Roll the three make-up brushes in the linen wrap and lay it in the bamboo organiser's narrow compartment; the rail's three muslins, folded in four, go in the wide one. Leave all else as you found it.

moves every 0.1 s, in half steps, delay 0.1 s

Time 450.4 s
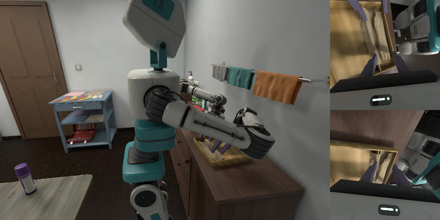C520 R571634428459590517411465472058e570567347 L563634463465590473408461490058e535564535

R496500500
hold
hold
R515500506503502488487 L516500500501496488487
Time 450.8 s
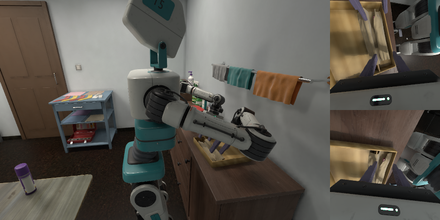C520 R570634428460590517410465472058e569567346 L563634463466590473408462490058e535564536

R531500511504506478472e503484490 L534500502502494478472
R541502511503506474500 L542502507503494474500
R545508511503506474460 L545508509503494474460
R545516511503508474500 L545516509503494474500
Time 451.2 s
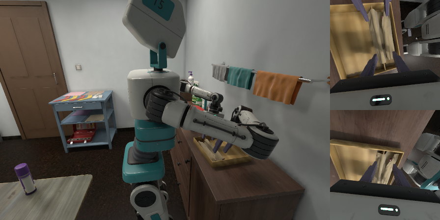C520 R579634430478595521405483475040e570564345 L572634464484595474403480485035e533562538

R540522506503506474476 L539524508505494474481
R526528505505506476500 L525528507504494478500
R514532504504504482500 L514530504502496482500
R506530501501502490500 L506530501501498488500
